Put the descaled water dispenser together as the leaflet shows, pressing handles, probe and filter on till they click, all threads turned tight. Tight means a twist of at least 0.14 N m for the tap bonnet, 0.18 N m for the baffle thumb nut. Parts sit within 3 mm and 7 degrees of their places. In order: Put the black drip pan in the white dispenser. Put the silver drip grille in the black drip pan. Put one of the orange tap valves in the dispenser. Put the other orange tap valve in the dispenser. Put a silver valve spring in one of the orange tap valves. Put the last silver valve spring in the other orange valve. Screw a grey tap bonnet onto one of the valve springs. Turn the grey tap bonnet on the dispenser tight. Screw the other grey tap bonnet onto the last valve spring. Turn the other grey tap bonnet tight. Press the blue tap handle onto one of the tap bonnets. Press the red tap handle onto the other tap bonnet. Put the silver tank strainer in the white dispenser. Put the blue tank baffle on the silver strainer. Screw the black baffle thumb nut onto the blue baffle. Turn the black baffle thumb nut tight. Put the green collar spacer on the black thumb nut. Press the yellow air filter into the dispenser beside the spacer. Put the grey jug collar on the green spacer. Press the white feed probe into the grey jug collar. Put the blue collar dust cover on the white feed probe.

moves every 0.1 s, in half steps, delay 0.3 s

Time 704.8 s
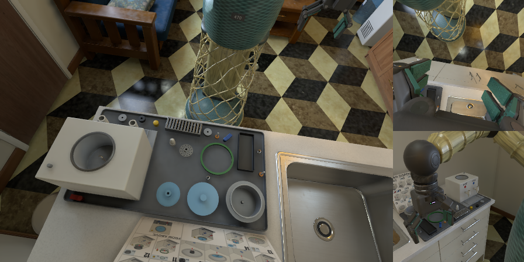C562 R611596402500600500597500476112e492523388

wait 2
Re502496498
R500502500e502492496
Re504486494
Re504484492
Re504480492
Re506478492
Re506476492
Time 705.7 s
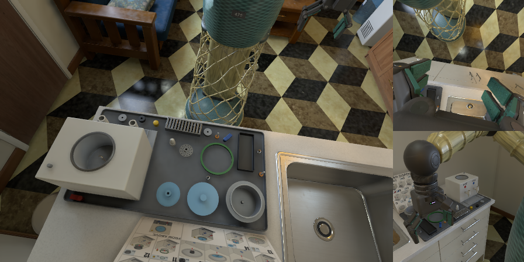C562 R611596402500600500597500476112e492520387

Re506476490
Re508476490
Re508476490
Re506476492
R500498502e506478494
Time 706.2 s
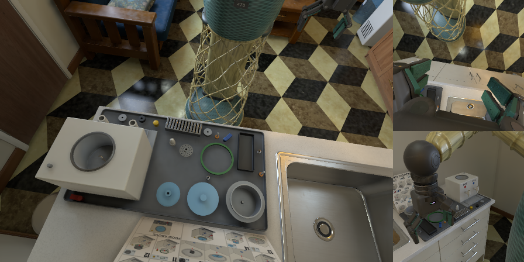C562 R611596402500600500597500476112e494513385

Re506482494
Re506486494
hold
Re502492498
R500498500
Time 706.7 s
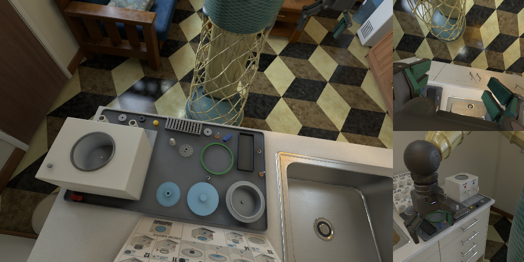C562 R611596402500600500597500476112e496508383

hold
hold
hold
B501500500
B509500500
B522500500
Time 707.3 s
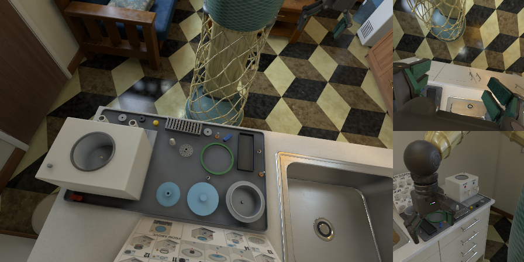C562 R611596402500600500597500476112e496507382

B535500500
B545500500
B549500500
B546500500
B537500500
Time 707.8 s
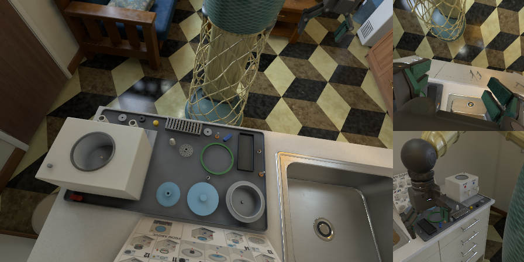C562 R609596392500600499597500476112e492507369

B524500500
hold
hold
hold
hold
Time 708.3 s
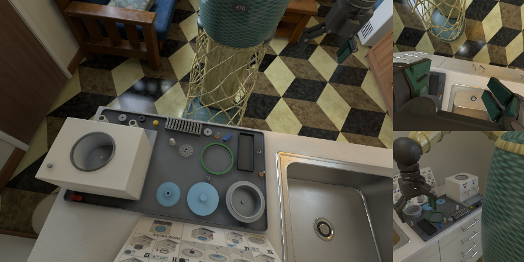C562 R604597372500600500597500476112e488507353

hold
R488516486500500500460
R473530477500498500460
R459548461500496500460
R446562446500496500460
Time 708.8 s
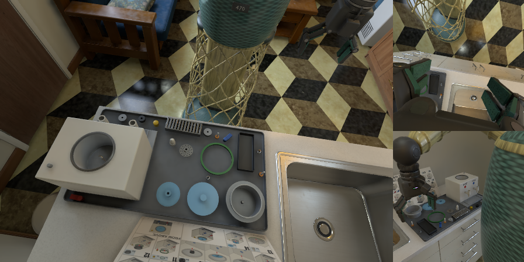C562 R604597372500600500597500476112e487508353

R440572440500498500460
R440572442500498500460
R440570444500496500466
R440570442500496500500
R440572440
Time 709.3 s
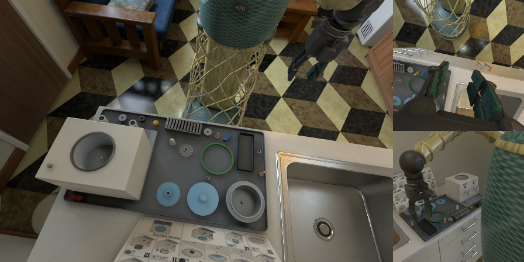C562 R592610361500600500598500478044e477516350

R440572440498496500500
R440570440
R440570442500496502500
R442572442
R442570440500496500500
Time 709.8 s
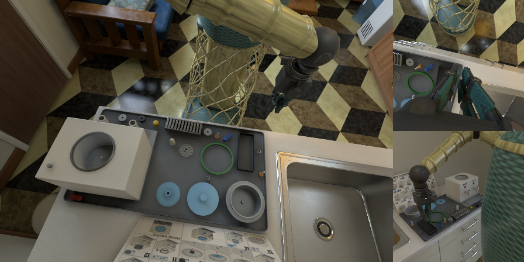C562 R574632343501600500598499482009e460532350

R442568442498496500500
R446562448
R461548461498498500500
R473532475
R488516486
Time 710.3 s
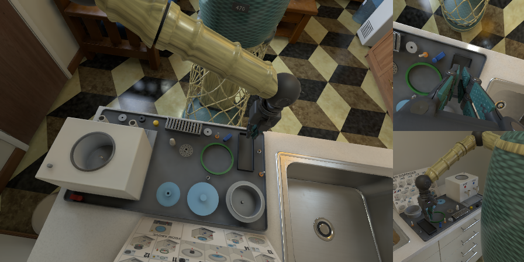C562 R558651326500600501599500485010e450544350

hold
hold
hold
hold
R520500509500500500507
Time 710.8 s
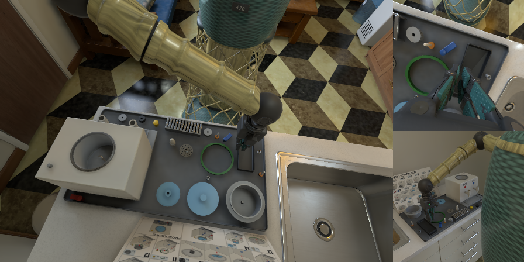C562 R553657321500600500599500486010e448547351

R541502519
R563506528
R571508532500498500500
R561510528
R541508521
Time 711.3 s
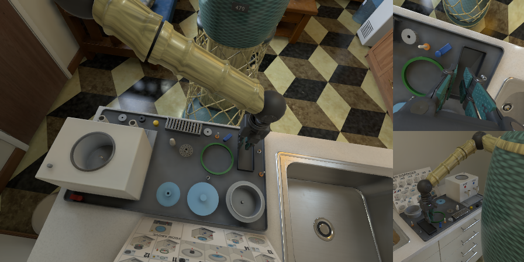C562 R559658324500600500599500486017e455547348

R520504511
Re504508498
hold
hold
R482498491498500500493
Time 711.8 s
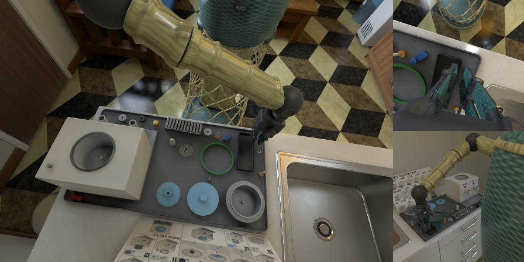C562 R571660330500600500599500487017e463549345

R461496479
R443496470
R433500466
R443504472
R461504481
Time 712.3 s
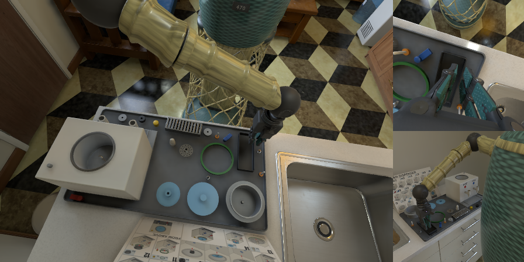C562 R565659327500600499599500487017e457548347

R482502491
hold
hold
R500514500
R500528500
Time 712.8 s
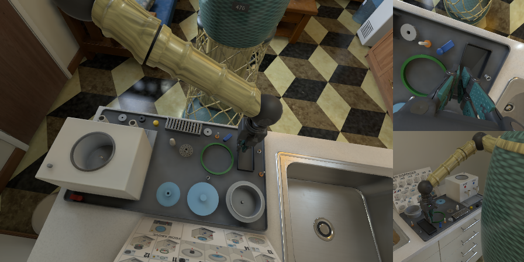C562 R554660321500600499599499487009e450548350

R500532500
R500526500
R500524500
R502520500
R502512502
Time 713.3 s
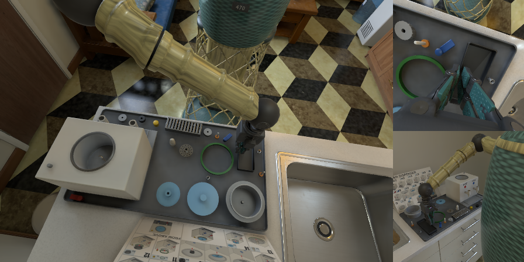C562 R554665321500600499599500487009e451551349

hold
hold
R500498500500500500491
hold
hold
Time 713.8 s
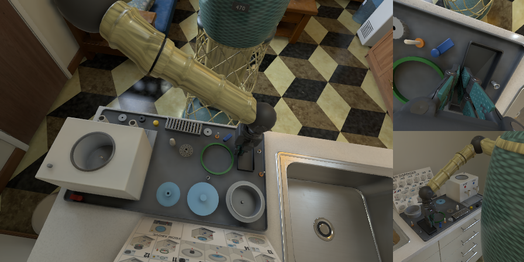C562 R554669321500600499599500487009e451553349

hold
hold
hold
R498482502500502500500e492494504
R492466504500506500500e484486508
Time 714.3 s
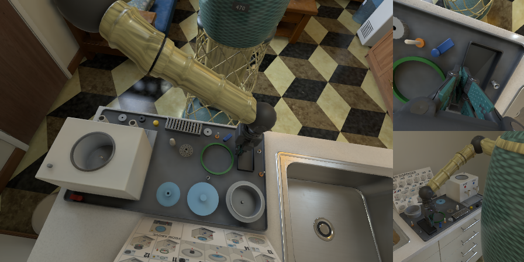C562 R554669321500600499599500487002e451553349

R474464511500514500500
R455468517500524500500
R433468528500538500500
R415466535502548500500
R407468541502552500500
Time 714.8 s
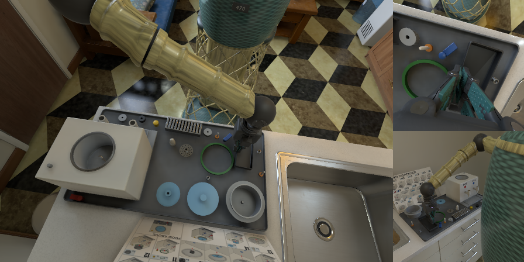C562 R549662323500600499597500476002e445549352

R405474543502552500500e412480561
R403484543500554500500e410488567
R401492543500554500500e414490571
R401496543502554500500e416494575
R401498541502554500500e420498578
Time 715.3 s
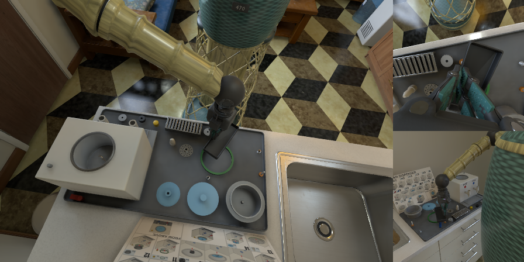C562 R524654333501600499575499434002e421542368

R401502541502554502500e420502582
R401502541500552502500e423506588
R401504539500552502500
R401504537502552500500
R399504533502552500500
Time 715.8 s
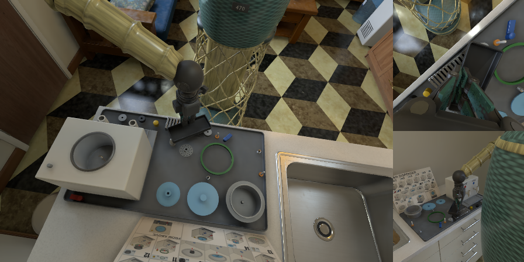C562 R496654344501600499533499406002e398542390

R397504527500550502500e441516604
R397506521500534502500e447518604
R396508517500518500500e455518601
R400510513e465518591
R408512511
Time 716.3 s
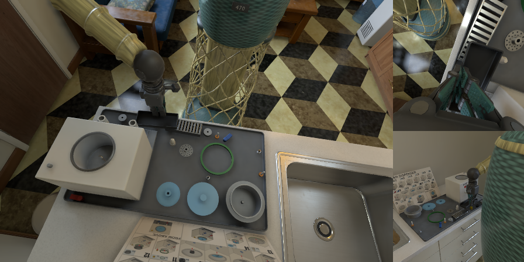C562 R468656353501600499490499401002e381545419

R430510508
R456508503
R480504501
hold
hold
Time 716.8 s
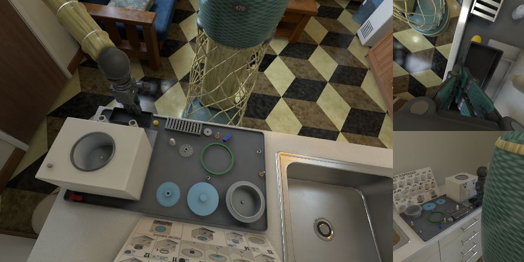C562 R447658355501600499486499401002e374549437

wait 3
R502498500
hold
R502498500
hold
hold
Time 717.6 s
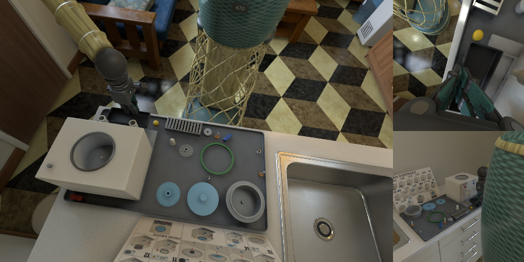C562 R445659355501600499487499401002e374549438

R498512490
R493522480502500502500
R491520470
R493510460
R495504456494500498500
R497502456490500498500
R499502462488500498500
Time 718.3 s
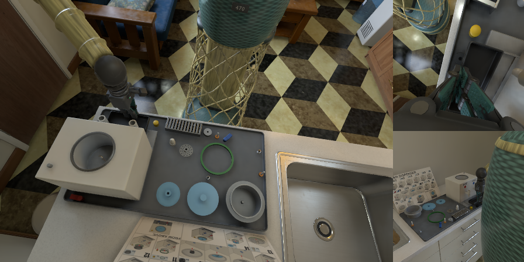C562 R443663350500600500487500401002e376549432

R499504468490500498500
R499510482494500498500
R500510494496500498500e498514502
R498506502498500500500
R494502506502500500500
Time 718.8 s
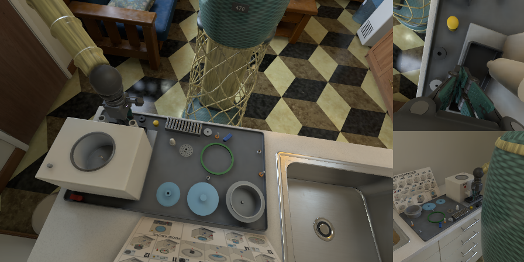C562 R443664340502600493487493401002e377550428

R496502506506500502500
R500502500508500504500
R502502498510502504500
R502502498510502502500
R502502498506500502500
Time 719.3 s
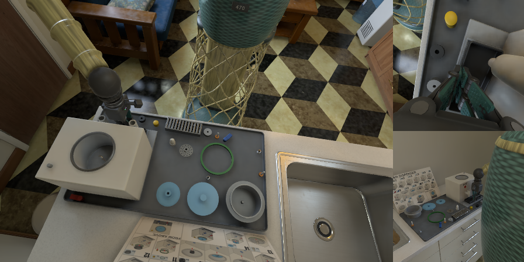C562 R442666340502600495487495401002e377550427

R502502500
hold
hold
hold
R502500500500500500510
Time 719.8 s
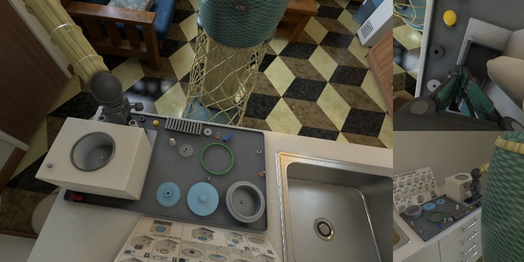C562 R442666340500600500486500401002e378550424

R502500500500500500506
hold
hold
R500490500
R500472500
